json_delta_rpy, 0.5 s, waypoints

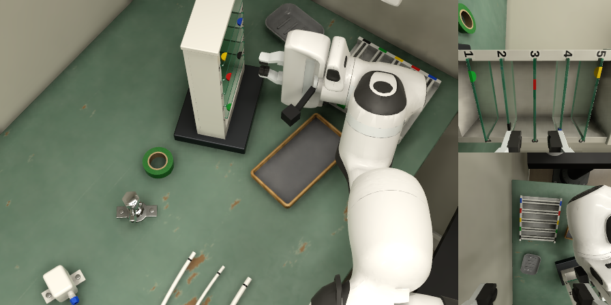R 440 -457 326, 0 0 -100, 0 100 0, 80. L 602 -263 187, 95 32 0, 0 0 100, 28. Camera 275 304 1170, 26 -35 -90, -84 -54 -4

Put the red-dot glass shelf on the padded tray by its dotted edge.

{"left": {"position": {"x": 56.0, "y": 19.3, "z": 0.6}}}
